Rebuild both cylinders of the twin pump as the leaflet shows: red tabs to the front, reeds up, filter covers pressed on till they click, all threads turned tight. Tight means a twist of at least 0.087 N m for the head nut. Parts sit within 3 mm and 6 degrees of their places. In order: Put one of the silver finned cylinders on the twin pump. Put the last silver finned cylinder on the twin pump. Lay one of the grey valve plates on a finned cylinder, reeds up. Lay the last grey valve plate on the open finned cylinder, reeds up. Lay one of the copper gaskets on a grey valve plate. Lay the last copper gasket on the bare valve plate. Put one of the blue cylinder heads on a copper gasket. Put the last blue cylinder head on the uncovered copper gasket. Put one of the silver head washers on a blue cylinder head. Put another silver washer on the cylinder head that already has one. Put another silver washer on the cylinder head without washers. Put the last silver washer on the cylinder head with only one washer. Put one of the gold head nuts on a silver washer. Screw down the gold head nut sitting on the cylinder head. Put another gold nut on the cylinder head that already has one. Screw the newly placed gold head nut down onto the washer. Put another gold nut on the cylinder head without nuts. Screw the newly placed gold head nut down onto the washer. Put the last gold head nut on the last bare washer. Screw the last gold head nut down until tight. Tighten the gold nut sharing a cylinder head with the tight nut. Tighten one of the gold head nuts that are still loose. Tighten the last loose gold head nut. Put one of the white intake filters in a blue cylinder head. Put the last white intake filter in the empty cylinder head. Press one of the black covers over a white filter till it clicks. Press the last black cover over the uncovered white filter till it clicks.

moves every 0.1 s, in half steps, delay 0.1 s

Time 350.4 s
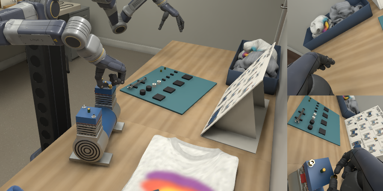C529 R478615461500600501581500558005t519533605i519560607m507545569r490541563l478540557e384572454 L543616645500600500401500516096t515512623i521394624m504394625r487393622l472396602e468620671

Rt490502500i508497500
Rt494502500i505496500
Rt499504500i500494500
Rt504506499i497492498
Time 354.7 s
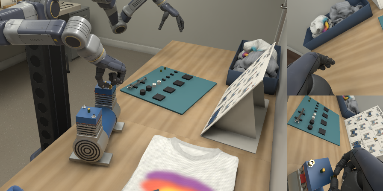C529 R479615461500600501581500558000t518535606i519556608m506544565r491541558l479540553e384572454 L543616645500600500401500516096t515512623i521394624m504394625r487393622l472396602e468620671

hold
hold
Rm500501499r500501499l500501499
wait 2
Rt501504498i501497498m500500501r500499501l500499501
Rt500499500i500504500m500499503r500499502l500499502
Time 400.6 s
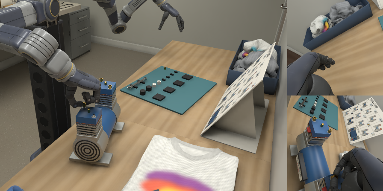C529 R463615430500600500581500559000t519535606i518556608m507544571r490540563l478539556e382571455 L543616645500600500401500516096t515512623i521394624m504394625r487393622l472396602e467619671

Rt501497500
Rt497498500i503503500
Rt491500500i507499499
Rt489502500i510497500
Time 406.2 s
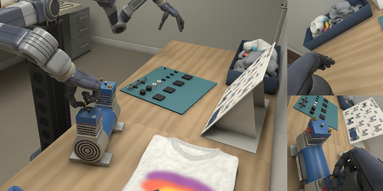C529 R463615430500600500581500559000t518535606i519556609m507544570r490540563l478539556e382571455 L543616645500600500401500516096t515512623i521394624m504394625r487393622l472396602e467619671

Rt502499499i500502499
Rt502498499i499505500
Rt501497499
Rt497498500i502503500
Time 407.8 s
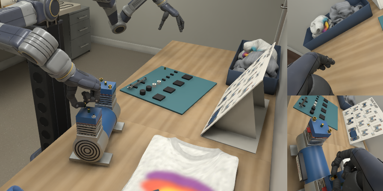C529 R463615430500600500581500559000t514536606i522555609m507544571r490540563l478539556e382571455 L543616645500600500401500516096t515512623i521394624m504394625r487393622l472396602e467619671

Rt506505497
Rt505506497i498495497
Rt505506497
Rt503499500i499500500
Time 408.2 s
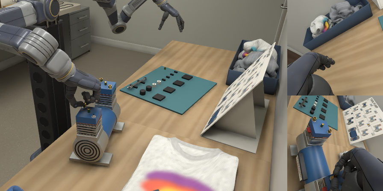C529 R463615430500600500581500559000t517535606i519556609m507544571r490540563l478539556e382571455 L543616645500600500401500516096t515512623i521394624m504394625r487393622l472396602e467619671

Rt503498500i500503500
Rt502497500i499505500
Rt499498499i500504499
Rt494499500i504502500
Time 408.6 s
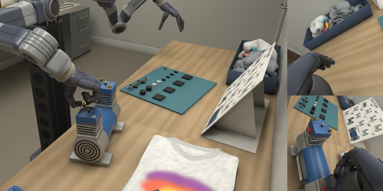C529 R463615430500600500581500559005t520533606i518560609m507544571r490540563l478539556e382571455 L543616645500600500401500516096t515512623i521394624m504394625r487393622l472396602e467619671

Rt490501500i508498500
Rt489502500i509496500
Rt494503500i505495499
Rt500505499i500494498
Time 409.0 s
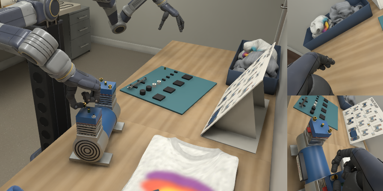C529 R463615430500600500581500559001t508534606i527557608m507544571r490540563l478539556e382571455 L543616645500600500401500516096t515512623i521394624m504394625r487393622l472396602e467619671

Rt504507499i496493498
Rt505508498i495493498
Rt505505499i497496499
Rt506504498
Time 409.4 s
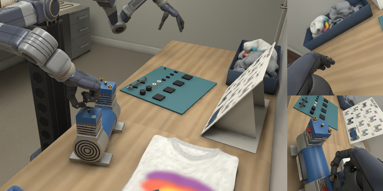C529 R463615430500600500581500559000t510537606i525554608m507544571r490540563l478539556e382571455 L543616645500600500401500516096t515512623i521394624m504394625r487393622l472396602e467619671

Ri497496497
Rt507504497
Ri496496497
Rt506505497
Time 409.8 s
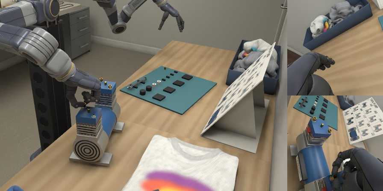C529 R463615430500600500581500559000t515536606i522555609m507544571r490540563l478539556e382571455 L543616645500600500401500516096t515512623i521394624m504394625r487393622l472396602e467619671

Rt505506497i498495497
Rt505506497
hold
Rt502499500i499502500
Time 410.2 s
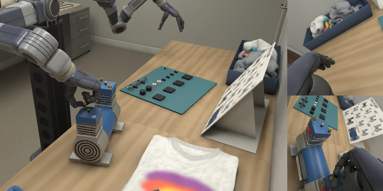C529 R463615430500600500581500559000t518535606i519556609m507544571r490540563l478539556e382571455 L543616645500600500401500516096t515512623i521394624m504394625r487393622l472396602e467619671

Rt502498500i499505500
Rt501497500
Rt497498500i503503500
Rt492500500i507500500
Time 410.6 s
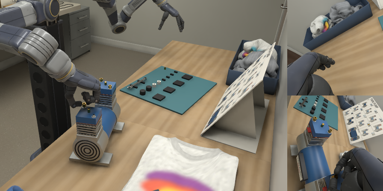C529 R463615430500600500581500559005t519533606i519561609m507544571r490540563l478539556e382571455 L543616645500600500401500516096t515512623i521394624m504394625r487393622l472396602e467619671

Rt489502500i509497500
Ri506496500
Rt497504500i502495499
Rt502506499i497493498
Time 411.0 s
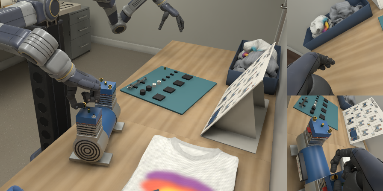C529 R463615430500600500581500559000t509536606i527556608m507544571r490540563l478539556e382571455 L543616645500600500401500516096t515512623i521394624m504394625r487393622l472396602e467619671

Rt505508498i495492497
Rt506505499
Rt506504498
Ri497496497
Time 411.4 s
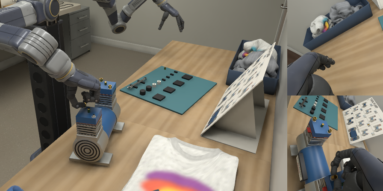C529 R463615430500600500581500559000t511537607i525554609m507544571r490540563l478539556e382571455 L543616645500600500401500516096t515512623i521394624m504394625r487393622l472396602e467619671

Rt506504497
Rt506505497i497496497
Rt506505497i497496497
Rt505505497i496495497
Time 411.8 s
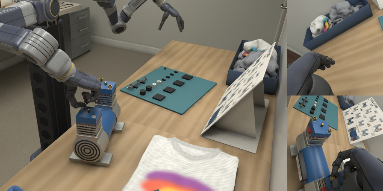C529 R463615430500600500581500559000t515536606i522555609m507544571r490540563l478539556e382571455 L543616645500600500401500516096t515512623i521394624m504394625r487393622l472396602e467619671

Rt505506497
hold
Rt502499500i500501500
Rt502498499i499504500
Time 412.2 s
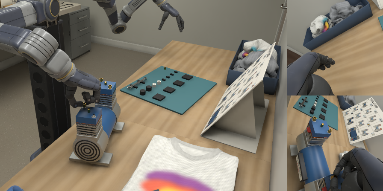C529 R463615430500600500581500559000t518535606i518556609m507544571r490540563l478539556e382571455 L543616645500600500401500516096t515512623i521394624m504394625r487393622l472396602e467619671

Rt502497499i499505499
Rt499498499i502504499
Rt494500500i506501500
Rt490501500i509498500
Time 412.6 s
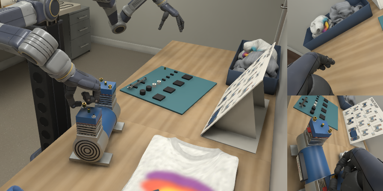C529 R463615430500600500581500559005t518533605i521561608m507544571r490540563l478539556e382571455 L543616645500600500401500516096t515512623i521394624m504394625r487393622l472396602e467619671

Rt490502500i508496500
Rt494503500i503495499
Rt500505500i498494499
Rt505507499i496492498
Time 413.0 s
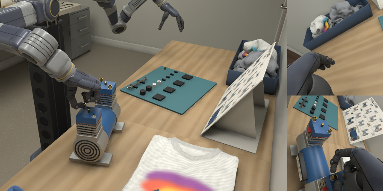C529 R463615430500600500581500559000t508536605i527555607m507544571r490540563l478539556e382571455 L543616645500600500401500516096t515512623i521394624m504394625r487393622l472396602e467619671

Rt506506499i496493498
hold
Rt506504498i497496498
Ri496496497
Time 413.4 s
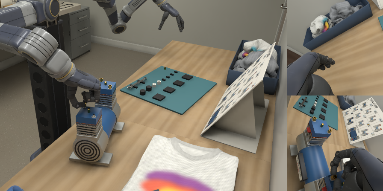C529 R463615430500600500581500559000t511537606i525553608m507544571r490540563l478539556e382571455 L543616645500600500401500516096t515512623i521394624m504394625r487393622l472396602e467619671

Rt507504497
Ri496496497
Rt506505497i497496497
Rt505506497
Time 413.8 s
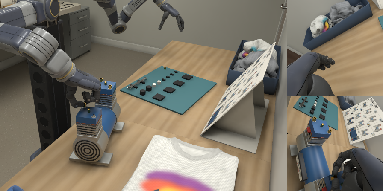C529 R463615430500600500581500559000t515536606i521555609m507544571r490540563l478539556e382571455 L543616645500600500401500516096t515512623i521394624m504394625r487393622l472396602e467619671

Rt505506497i499495497
Rt503505497
Rt502503498i500497498
Rt502499499i499502499
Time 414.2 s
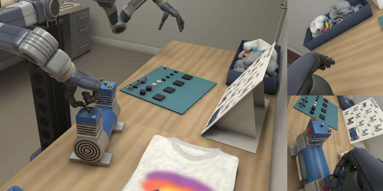C529 R463615430500600500581500559000t518535606i519556608m507544571r490540563l478539556e382571455 L543616645500600500401500516096t515512623i521394624m504394625r487393622l472396602e467619671

Rt502497500i499505500
hold
Rt500498500
Rt499500500i501501500
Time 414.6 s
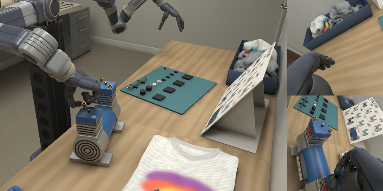C529 R463615430500600500581500559005t518533605i519561608m507544571r490540563l478539556e382571455 L543616645500600500401500516096t515512623i521394624m504394625r487393622l472396602e467619671

Rt498500500
Rt500499500i499500500
Rt499499501i499501500m500500502r500500501l500500501
Ri499502499m500500504r500500502l501499502
Rt499500501i500499499r500500503l501500503
Rt500505500i501495499
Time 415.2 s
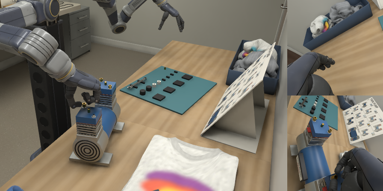C529 R463615430500600500581500559006t518532606i518561608m507544574r490540566l479539559e382571455 L543616645500600500401500516096t515512623i521394624m504394625r487393622l472396602e467619671

Rt500505500i501495500
Ri501495500
Rt499498500i500495500
Rt500499499i500499499
Rt500502498i500498498m500500498r500500498l500500498
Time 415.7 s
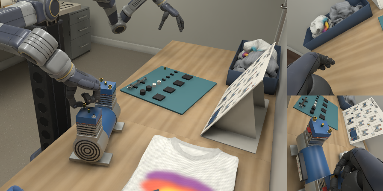C529 R463615430500600500581500559002t517534607i518556608m507544574r490540566l479539560e382571455 L543616645500600500401500516096t515512623i521394624m504394625r487393622l472396602e467619671

Rt501504498i501497498m500500497r500500497
Rm500500497l501500497
Rt500504499i500496499m500500497r500500497
Ri500496498m500500497r500500497l501501497
